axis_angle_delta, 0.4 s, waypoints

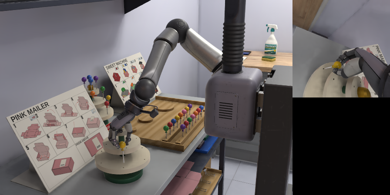R 374 167 170, 2 -4 -100, 68 74 -2, 18, tips 12 22 104, 20 53 105, 4 51 105, -8 36 47. Base. Camera -163 1025 676, 43 -84 -32, -90 -44 -3

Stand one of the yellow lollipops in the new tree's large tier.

position: 0.2 0.2 -1.7; rotation: -0.76 -0.65 0.05 0.5; gripper: 0.3; thumb: 0.1 1.8 -0.5; index: -0.1 -0.7 -0.2; middle: 0.1 -1.0 -0.4; ring: 0.0 -0.1 0.1
base: 0.0 0.0 0.0
